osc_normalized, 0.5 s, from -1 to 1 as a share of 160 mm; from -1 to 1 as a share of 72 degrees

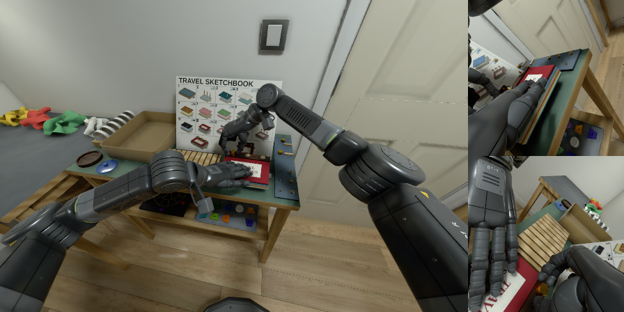R 603 44 879, -1 5 -100, -4 100 5, 21, tips 15 29 125, 24 65 125, 6 65 125, -10 40 66, -22 39 59. L 454 56 832, 9 -8 -99, -67 73 -12, 30, tips 56 -104 75, 27 -143 97, 5 -154 102, -18 -145 98, -40 -123 85. Base. Head 4 33. Camera 172 8 1257, 73 6 -68, 7 -100 -1

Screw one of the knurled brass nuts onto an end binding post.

[0.002, -0.009, 0.006, 0.000, 0.000, 0.000, 0.73, 0.003, 0.032, -0.002, -0.006, -0.027, 0.000, 0.000, -0.025, 0.000, 0.000, 0.000, 0.000, 0.000, 0.000, 0.000, 0.000, 0.000, 0.000, 0.000, 0.000, 0.000, 0.69, 0.000, 0.000, 0.000, 0.000, 0.000, 0.000, 0.006, 0.006, 0.004, 0.000, 0.000, 0.000, 0.000, 0.000, 0.000, 0.000, 0.000, 0.000, 0.000, 0.000]
